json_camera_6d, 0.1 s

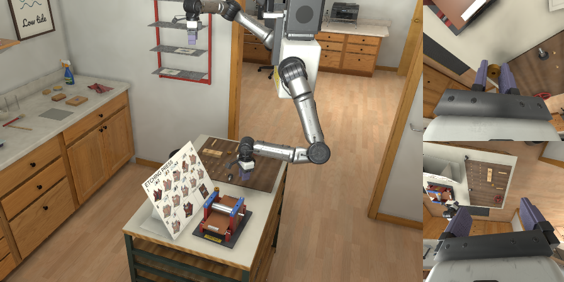R -100 -547 1921, -1 86 50, 5 -50 86, 94. L 163 173 1774, -2 86 51, -35 -48 80, 24. Base. Camera 1195, 1 -86 -50
{"right": {"position": [-0.100, -0.547, 1.921], "rotation": [-0.999, -0.035, 0.041, 0.053, -0.501, 0.864], "gripper": 0.094}, "left": {"position": [0.163, 0.173, 1.774], "rotation": [-0.936, 0.165, -0.312, -0.353, -0.482, 0.802], "gripper": 0.024}, "base": [0.000, 0.000, 0.000]}

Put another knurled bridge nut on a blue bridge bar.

{"right": {"position": [-0.100, -0.546, 1.921], "rotation": [-0.999, -0.035, 0.041, 0.053, -0.502, 0.863], "gripper": 0.094}, "left": {"position": [0.156, 0.188, 1.725], "rotation": [-0.866, 0.239, -0.439, -0.500, -0.441, 0.745], "gripper": 0.000}, "base": [0.000, 0.000, 0.000]}
